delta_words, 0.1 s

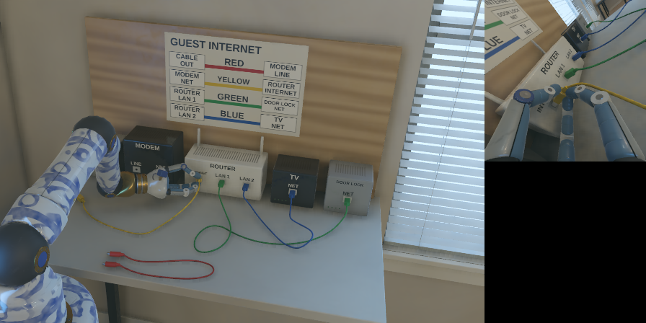R -102 790 1346, 96 8 28, 1 95 -31, 6, tips 0 -16 146, 7 5 144, -4 7 143. Base. Camera 848, 2 47 88, 100 -4 0

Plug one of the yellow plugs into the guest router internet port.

R left 5 down 5 away 3 tipaway 5 tipleft 2 close 6t500510495i490494494m506491495 B500500500
